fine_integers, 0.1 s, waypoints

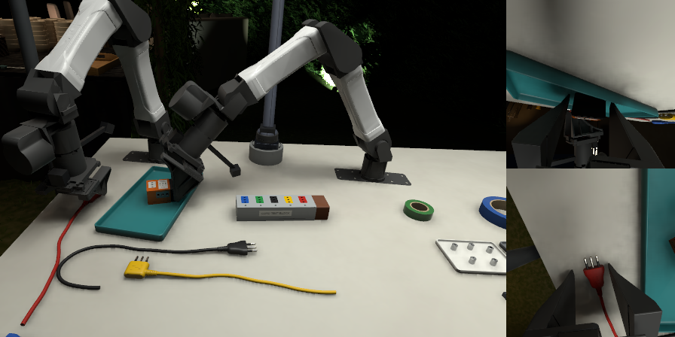R 283 -384 19, -18 -4 -98, 0 100 -4, 58. L 258 -191 22, 25 -61 -75, 94 35 4, 68. Camera 914 16 423, -89 -5 -45, -8 100 5
28319,-38359,1947,-128,-29609,660,5759,25805,-19123,2166,14321,20325,-4974,6758

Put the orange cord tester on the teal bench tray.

29315,-38277,7947,11,-29804,913,5752,24641,-17215,8166,14157,20127,-5136,6718
